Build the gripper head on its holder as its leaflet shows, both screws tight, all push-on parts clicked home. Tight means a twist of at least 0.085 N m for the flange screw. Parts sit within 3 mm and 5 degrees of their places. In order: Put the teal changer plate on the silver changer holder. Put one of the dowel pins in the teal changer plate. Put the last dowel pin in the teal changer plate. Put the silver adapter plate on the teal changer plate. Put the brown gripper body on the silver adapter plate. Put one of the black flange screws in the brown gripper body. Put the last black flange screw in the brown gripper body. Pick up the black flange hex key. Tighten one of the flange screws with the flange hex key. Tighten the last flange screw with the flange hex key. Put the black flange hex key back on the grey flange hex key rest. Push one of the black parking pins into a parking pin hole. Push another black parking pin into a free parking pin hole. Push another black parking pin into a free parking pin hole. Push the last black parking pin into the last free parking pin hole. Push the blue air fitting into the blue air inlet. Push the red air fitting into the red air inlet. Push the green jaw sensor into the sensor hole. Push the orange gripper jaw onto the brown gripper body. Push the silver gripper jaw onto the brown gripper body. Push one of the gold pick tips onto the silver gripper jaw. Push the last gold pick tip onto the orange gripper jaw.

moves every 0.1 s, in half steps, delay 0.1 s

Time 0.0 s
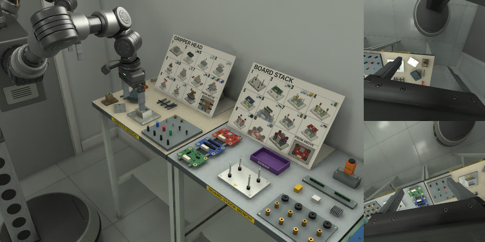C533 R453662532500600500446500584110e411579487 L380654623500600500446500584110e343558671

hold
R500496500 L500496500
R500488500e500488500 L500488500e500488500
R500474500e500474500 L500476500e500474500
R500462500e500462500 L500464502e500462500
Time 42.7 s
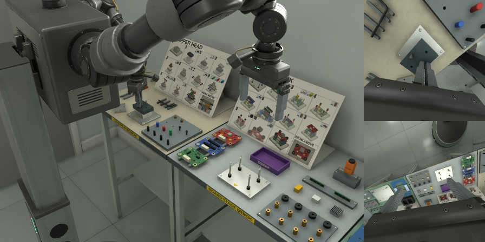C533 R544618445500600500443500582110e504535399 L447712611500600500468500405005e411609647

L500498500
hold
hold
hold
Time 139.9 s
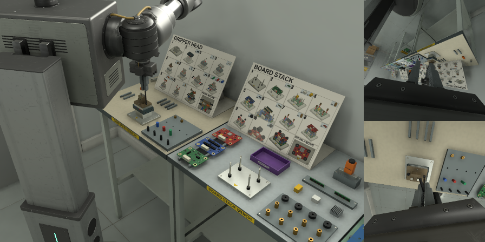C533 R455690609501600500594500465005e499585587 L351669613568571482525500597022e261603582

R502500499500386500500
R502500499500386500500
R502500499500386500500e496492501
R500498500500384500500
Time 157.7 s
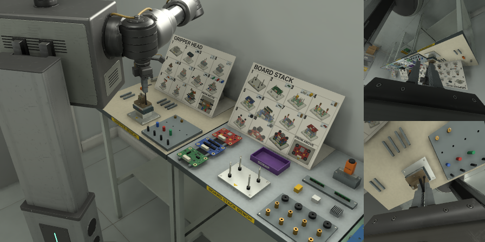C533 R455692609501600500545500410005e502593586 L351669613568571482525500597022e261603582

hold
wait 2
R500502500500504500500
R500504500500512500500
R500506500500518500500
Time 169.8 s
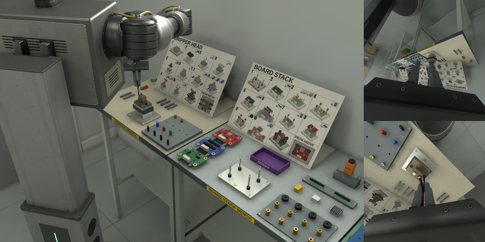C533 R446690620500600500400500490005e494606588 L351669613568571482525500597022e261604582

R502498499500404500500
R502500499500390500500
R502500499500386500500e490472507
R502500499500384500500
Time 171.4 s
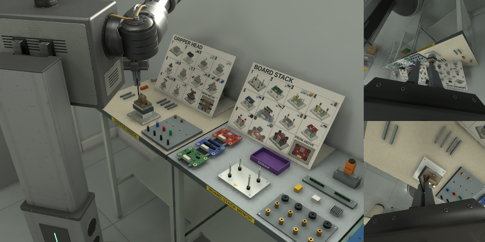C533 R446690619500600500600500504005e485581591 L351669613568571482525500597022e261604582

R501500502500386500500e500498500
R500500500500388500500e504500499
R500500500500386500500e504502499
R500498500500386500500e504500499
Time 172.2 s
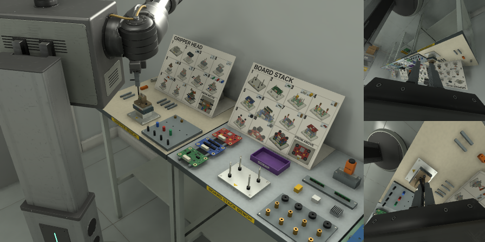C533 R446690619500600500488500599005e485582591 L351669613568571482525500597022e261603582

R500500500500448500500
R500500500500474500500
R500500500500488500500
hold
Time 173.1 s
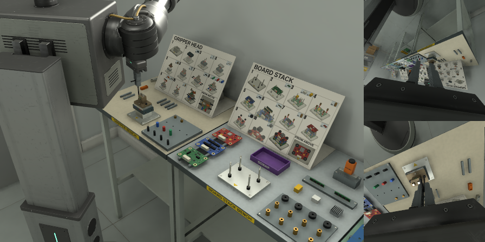C533 R446690620500600500446500584005e484580591 L351669613568571482525500597022e261603582

R500506500
R500506500
R499506498
R500506500500506500500
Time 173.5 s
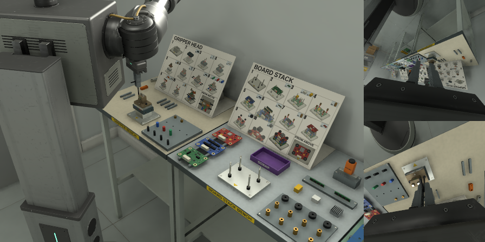C533 R446691620500600500446500584005e484581591 L351669613568571482525500597022e261603582

R500506500500514500500
R500508500500538500500
R500508500500570500500
R500506497501594502500
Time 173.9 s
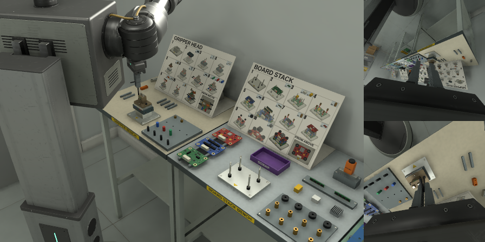C533 R446691620501600500463500593005e484583591 L351669613568571482525500597022e261603582

R502506499500602503500
R502506499500604503500
R500506500498604501500
R500506500500602500500
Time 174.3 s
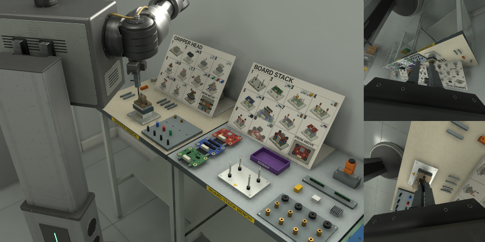C533 R446691620500600500525500597005e488588591 L351669613568571482525500597022e261603582

R500506500500602500500
R500506500500604500500
R502506499501606502500
R502506499501604502500
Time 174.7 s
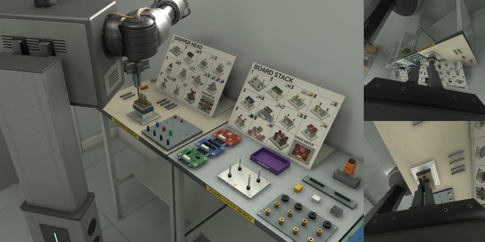C533 R446691620501600500583499556005e490594590 L351669613568571482525500597022e261603582

R500506500500604500500
R500506500498602501500
R499506498500604500500
R500506500500604500500
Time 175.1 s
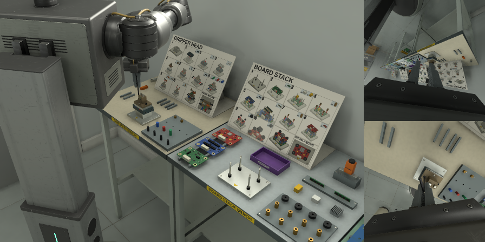C533 R446692620500600500597500477005e492599589 L351669613568571482525500597022e261603582

R500506500498604501500
R502506499500604503500
R500506497501604502500
R499506498500604500500
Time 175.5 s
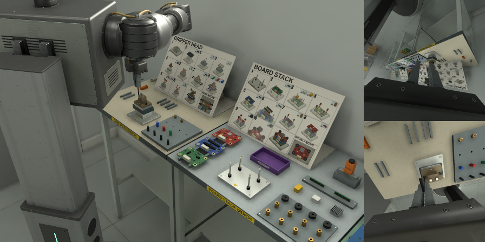C533 R446692620500600500556500417005e493604588 L351669613568571482525500597022e261603582

R500506500498602501500
R500506500498602501500
R500506500498604501500
R500506500498606501500
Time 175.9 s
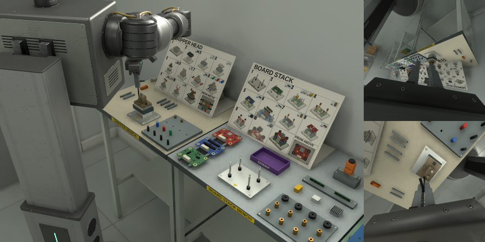C533 R446692620501600500488500401005e493609587 L351669613568571482525500597022e261603582

R500506497501606502500
R500506497501604502500
R500506500498602501500
R500508500498602501500
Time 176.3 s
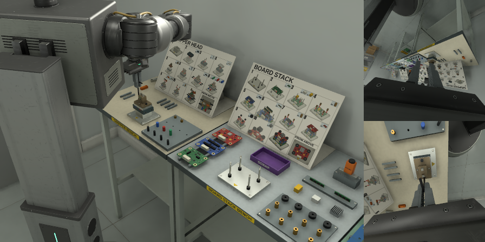C533 R446692620500600500424500435005e493611587 L351669613568571482525500597022e261603582

R500506500500604500500
R500506500500598500500
R502506499500568503500
hold
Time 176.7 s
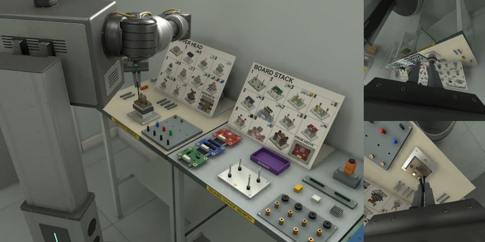C533 R446692620500600500400500499005e493611587 L351669613568571482525500597022e261603582

R500506500500506500500
hold
hold
R500498500500494500500
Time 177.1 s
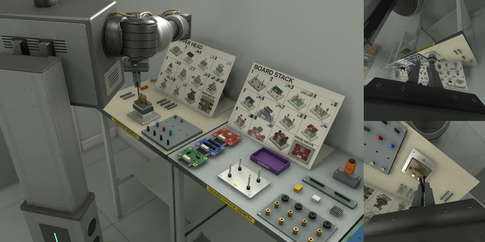C533 R446692620500600500400500505005e493611587 L351669613568571482525500597022e261603582

R500498500500490500500
R500494500498488501500e504480502
R502490499501488502500
R500490500500478500500e504462505
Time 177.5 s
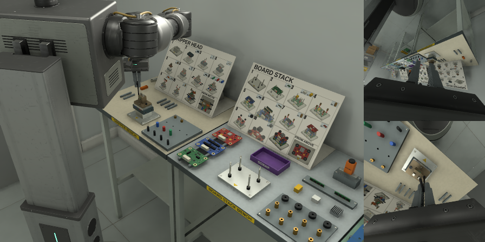C533 R446691620500600500400500498005e493609587 L351669613568571482525501597022e261603582

R499494498500462500500e497450510
R500496500500430500500e493446510
R500498500500404500500
R500500500500388500500
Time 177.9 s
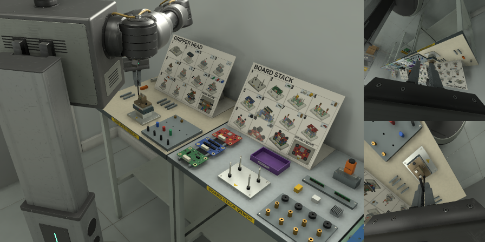C533 R446690620500600500404500470005e493601589 L351669613568571482525500597022e261603582

R502500499500386500500
R502500499500386500500e492468503
R500500500500386500500
R500498500500384500500
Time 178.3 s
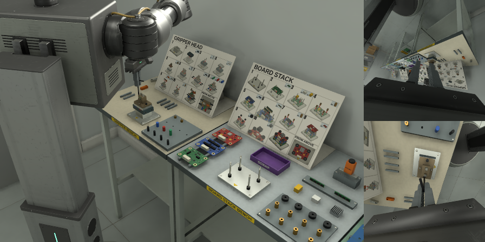C533 R446690620500600500465500406005e492595590 L351669613568571482525501597022e261603582

R499500498500386500500
R500500500500386500500
R502500499500386500500e485468503
R502498499500386500500
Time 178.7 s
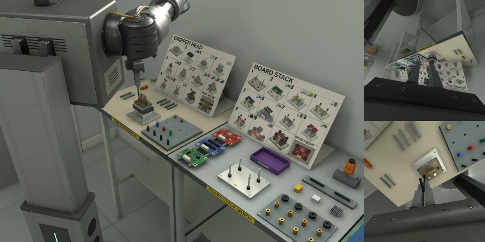C533 R446690620500600499545499411005e489590590 L351669613568571482525501597022e261603582

R500498500500384500500
R500498500500386500500
R500500500500386500500
R502500499501386502500e493484500
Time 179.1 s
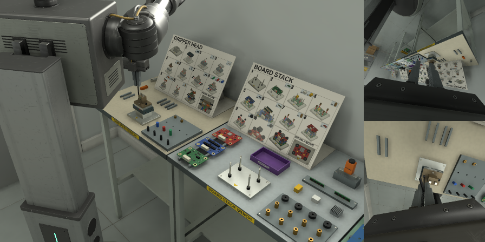C533 R446690619501600500596499472005e486584591 L351669613568571482525500597022e261603582

R502500499501384502500e502492499
R502500499500386500500e500498500
R502498499500384500500e500500500
R500498500500386500500e504500499
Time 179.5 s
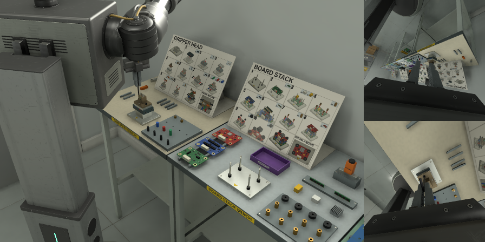C533 R446690619500600500585500552005e485581591 L351669613568571482525500597022e261604582

R500500500500386500500e504504499
R500500500500386500500e500500500
R500500500500384500500e500502500
R500500500500384500500e500498500
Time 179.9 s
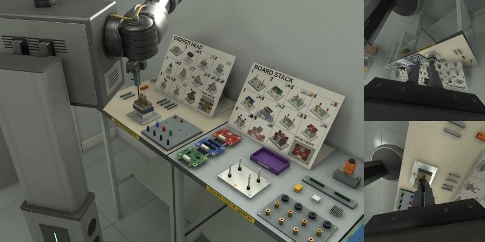C533 R446690619500600500520500598005e485581591 L351669613568571482525501597022e261603582

R500500500500390500500e500502500
R501500502500418500500
R502500499500448500500
R500498500500474500500
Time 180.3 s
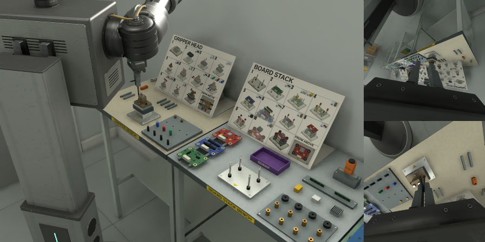C533 R446690620500600500454500589005e485581591 L351669613568571482525500597022e261604582

R500500500500488500500
R500500500
hold
hold
hold
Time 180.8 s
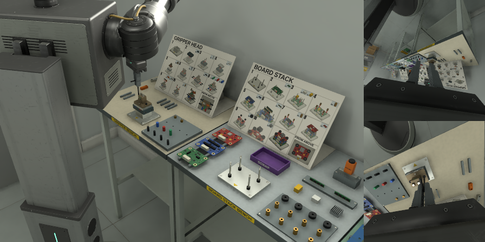C533 R446690620500600500447500585005e484580591 L351669613568571482525500597022e261604582

R502502499
R502504499
R502506499
R500506500
R500506500
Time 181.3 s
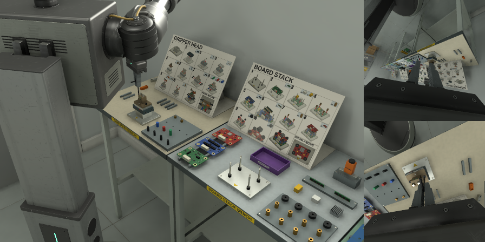C533 R446691619500600500447500585005e484581591 L351669613568571482525500597022e261604582

R502506499
R502506499500506500500
R502506499500514500500
R502506499500540500500
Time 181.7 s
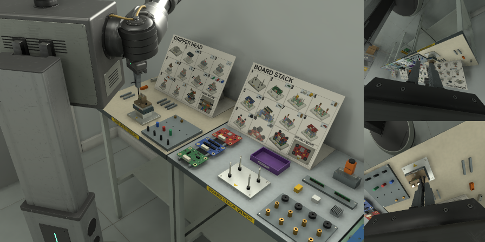C533 R446692620500600500449500586005e484582591 L351669613568571482525500597022e261604582

R502506499500574500500
R500506497500598500500
R502506499498606501500
R500506500498608501500
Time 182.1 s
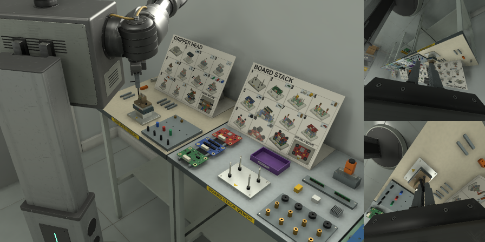C533 R446692619500600501500499600005e487585591 L351669613568571482525500597022e261604582

R500506500498608501500
R499506498500608500500
R500506500500610500500
R499506498500608500500
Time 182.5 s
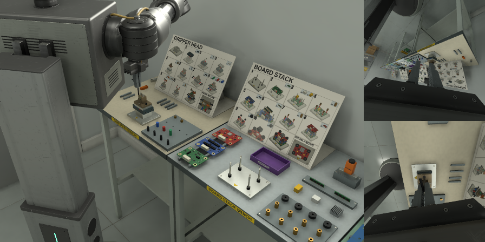C533 R446692619500600500570499572005e490591590 L351669613568571482525500597022e261604582

R500506500500608500500
R500506500500608500500
R502506499500608503500
R500506497501608502500
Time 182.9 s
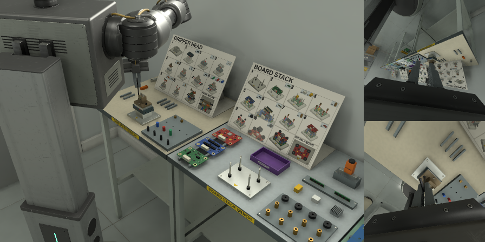C533 R446692620501600500600499503005e491597589 L351669613568571482525500597022e261604582

R499506498500608500500
R500506500498610501500
R500506500498608501500
R500506500498608501500
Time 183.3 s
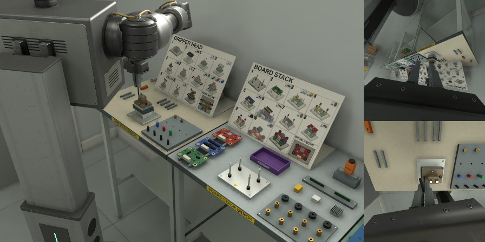C533 R446692620500600500574500433005e493603588 L351669613568571482525500597022e261604582

R499506498500610500500
R500506500500610500500
R502506499500608503500
R502506499500606503500
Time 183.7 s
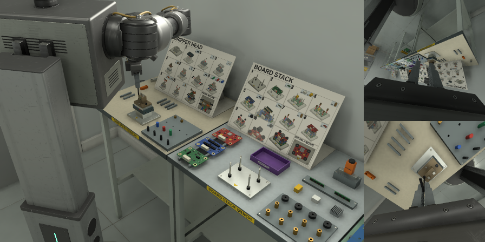C533 R446692620501600500507500400005e493608588 L351669613568571482525500597022e261604582

R500506500500608500500
R500508500498608501500
R500508500498608501500
R500506500500608500500
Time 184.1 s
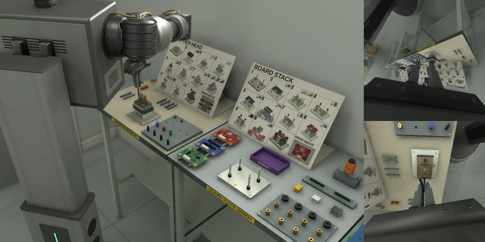C533 R446692620500600500436500423005e493611587 L351669613568571482525500597022e261604582

R500506500500608500500
R500508500500610500500
R502508499501594502500
R502508499501558502500
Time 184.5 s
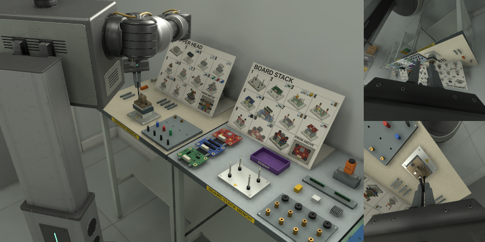C533 R446692620500600500401500489005e493611587 L351669613568571482525500597022e261604582

hold
hold
R500500500500494500500
R500498500500490500500e501482504
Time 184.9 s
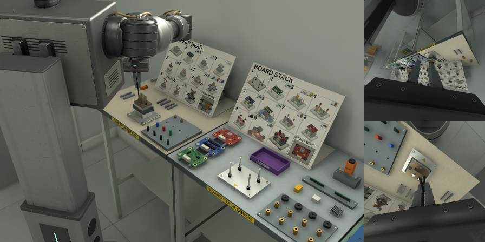C533 R446692620500600500400500505005e494612586 L351669613568571482525500597022e261604582

R501494502498488501500e499478506
R500490500500488500500
R500490500500478500500e496470508
R499494498500462500500e495450511
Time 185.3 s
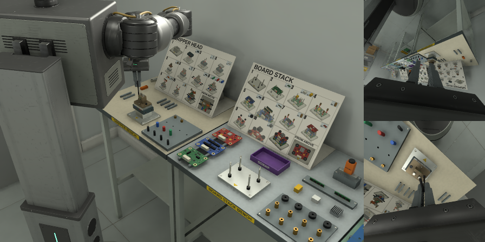C533 R446691620500600500400500497005e494609587 L351669613568571482525500597022e261603582

R500496500500430500500e494448509
R500498500500402500500
R500500500500388500500e492470506
R502500499500386500500
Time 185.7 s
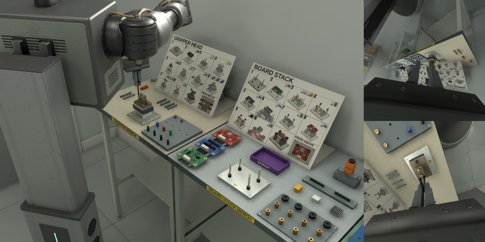C533 R446690620500600500412500453005e493600589 L351669613568571482525500597022e261603582

R502498499500386500500
R500500500500386500500e489472505
R499500498500384500500
R499498498500386500500
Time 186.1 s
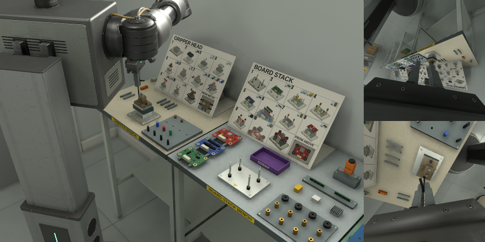C533 R446690620500600500485500401005e491594590 L351669613568571482525500597022e261604582

R500498500500386500500e489468505
R500500500500386500500
R500500500500386500500
R500500497500386500500
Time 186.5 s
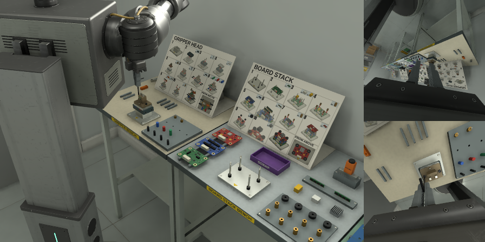C533 R446690620500600500563499422005e488588591 L351669613568571482525500597022e261603582

R502500499501386502500e488468501
R502500499501386502500
R500498500500386500500e493484500
R502498499500384500500e500502500
